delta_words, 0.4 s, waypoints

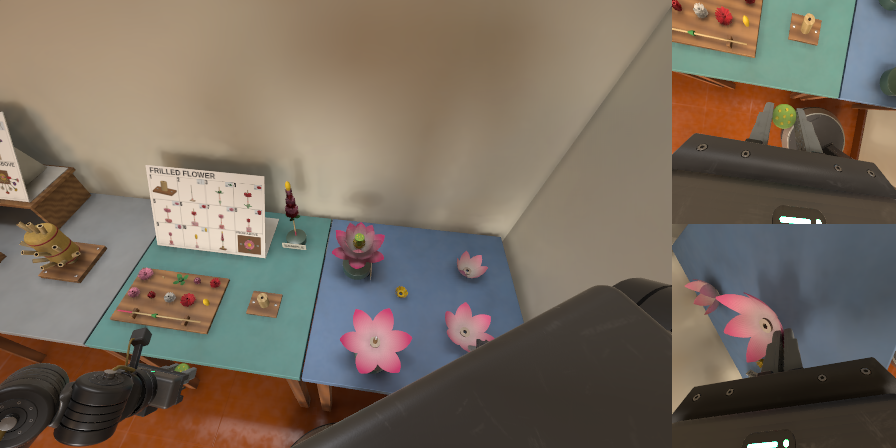R 372 840 253, 6 80 59, -6 60 -80, 3. L -323 678 163, 9 90 43, 98 -1 -19, 29. Base. Head -24 50. Camera 1636, 0 77 64, 100 0 0

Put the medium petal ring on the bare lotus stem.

R left 47 up 91 near 4 ccw 26 close 3 L right 0 close 29 B500500500 E500500
